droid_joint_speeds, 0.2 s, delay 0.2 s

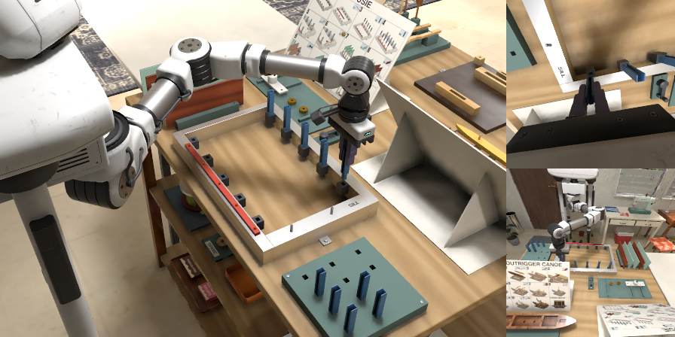R joints -42 97 89 89 83 91 133, 798 -31 130, 0 0 -100, 0 100 0, 13. Torso joints 617. Base. Camera 87 -824 992, 38 66 -65, 86 -50 0

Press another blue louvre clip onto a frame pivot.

[0.00, 0.00, 0.00, 0.00, 0.00, 0.00, 0.00, 1.00, 0.000, 0.000, 0.000, 0.00]
